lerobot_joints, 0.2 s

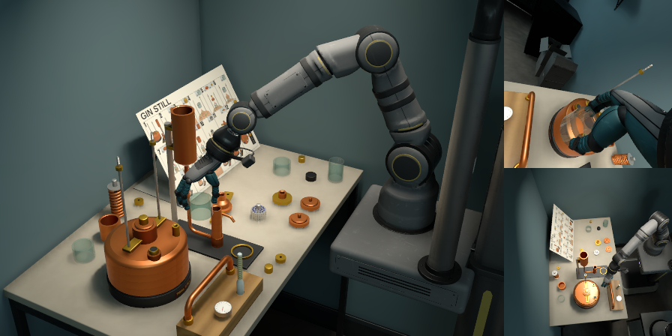R joints 2 18 32 109 7 21 -25, 463 254 1002, -1 0 -100, 71 71 -1, 50, tips 12 8 104, 17 71 105, 4 71 105. Torso joints 575. Base. Camera -203 1271 1841, 40 -75 -53, -89 -46 0
{"j1.pos": 1.6, "j2.pos": 18.2, "j3.pos": 31.6, "j4.pos": 108.6, "j5.pos": 6.9, "j6.pos": 21.2, "j7.pos": -24.8, "grip.pos": 62, "thumb_x.pos": 11.7, "thumb_y.pos": 8.2, "thumb_z.pos": 104.4, "index_x.pos": 17.4, "index_y.pos": 70.9, "index_z.pos": 105.3, "middle_x.pos": 3.9, "middle_y.pos": 71.2, "middle_z.pos": 105.5, "t1.pos": 575.5, "forward.pos": 0.0, "left.pos": 0.0, "turn_left.pos": 0.0}

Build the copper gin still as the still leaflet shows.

{"j1.pos": -15.4, "j2.pos": 27.5, "j3.pos": 14.8, "j4.pos": 92.2, "j5.pos": -5.8, "j6.pos": 24.4, "j7.pos": -2.7, "grip.pos": 44, "thumb_x.pos": 12.8, "thumb_y.pos": 18.9, "thumb_z.pos": 103.7, "index_x.pos": 16.3, "index_y.pos": 63.7, "index_z.pos": 104.5, "middle_x.pos": 3.5, "middle_y.pos": 66.6, "middle_z.pos": 104.4, "t1.pos": 575.5, "forward.pos": 0.0, "left.pos": 0.0, "turn_left.pos": 0.0}
